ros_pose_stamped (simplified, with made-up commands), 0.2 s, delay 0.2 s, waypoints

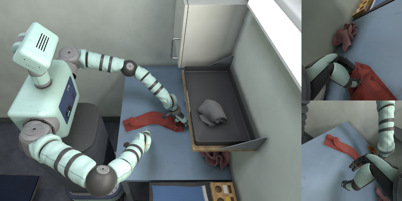R 438 -79 103, 0 0 -100, 23 97 0, 40, tips 12 13 104, 17 66 105, 4 66 105. L 642 72 15, -6 3 -100, -90 42 7, 29, tips 13 -18 105, 18 -59 105, 4 -59 105. Base. Camera 488 -590 1072, -2 63 -77, 100 0 -2
right_pose: {position: {x: 0.4378, y: -0.0790, z: 0.1029}, orientation: {x: 0.115, y: 0.993, z: 0.001, w: 0.000}}
right_gripper: {position: 0.0399}
right_thumb: {thumb_x: 0.0124, thumb_y: 0.0134, thumb_z: 0.1041}
right_index: {index_x: 0.0174, index_y: 0.0660, index_z: 0.1048}
right_middle: {middle_x: 0.0036, middle_y: 0.0657, middle_z: 0.1054}
left_pose: {position: {x: 0.6423, y: 0.0720, z: 0.0149}, orientation: {x: 0.536, y: -0.843, z: -0.030, w: 0.018}}
left_gripper: {position: 0.0287}
left_thumb: {thumb_x: 0.0128, thumb_y: -0.0177, thumb_z: 0.1046}
left_index: {index_x: 0.0177, index_y: -0.0592, index_z: 0.1051}
left_middle: {middle_x: 0.0039, middle_y: -0.0589, middle_z: 0.1052}
base: {forward: 0.0000, left: 0.0000, turn_left: 0.000}

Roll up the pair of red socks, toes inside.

right_pose: {position: {x: 0.4383, y: -0.0786, z: 0.1022}, orientation: {x: 0.116, y: 0.993, z: -0.003, w: 0.000}}
right_gripper: {position: 0.0402}
right_thumb: {thumb_x: 0.0123, thumb_y: 0.0135, thumb_z: 0.1041}
right_middle: {middle_x: 0.0041, middle_y: 0.0667, middle_z: 0.1052}
left_pose: {position: {x: 0.6400, y: 0.0729, z: 0.0137}, orientation: {x: 0.536, y: -0.844, z: -0.029, w: 0.017}}
left_gripper: {position: 0.0160}
left_thumb: {thumb_x: 0.0126, thumb_y: -0.0248, thumb_z: 0.1047}
left_index: {index_x: 0.0177, index_y: -0.0529, index_z: 0.1051}
left_middle: {middle_x: 0.0039, middle_y: -0.0510, middle_z: 0.1053}
